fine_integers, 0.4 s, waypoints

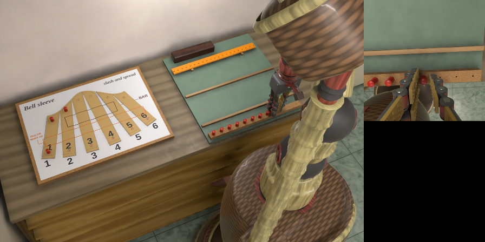R 273 -248 49, 0 0 -100, -30 -96 0, 19. Base. Camera -182 636 1291, 42 -39 -82, -66 -75 3
27271,-24757,4899,-31054,4694,-59,1897,0,0,0

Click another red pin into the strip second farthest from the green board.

27224,-24682,4868,-31085,4706,-72,0,12,6,2
